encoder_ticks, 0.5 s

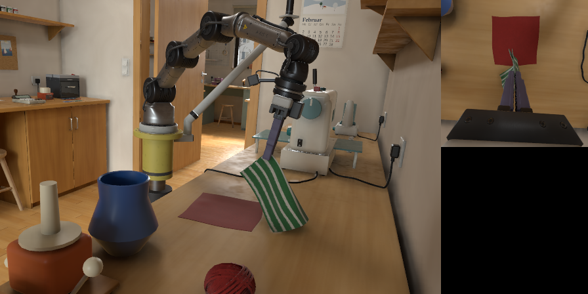R joints -17 49 9 49 -6 83 -27, 537 141 161, -14 -14 -98, -71 70 0, 3. Camera 1186 -254 341, -90 38 -22, 37 92 6
1854,2605,2156,2604,1985,2994,1739,3

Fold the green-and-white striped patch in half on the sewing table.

1807,2673,2082,2510,1929,3259,1782,4
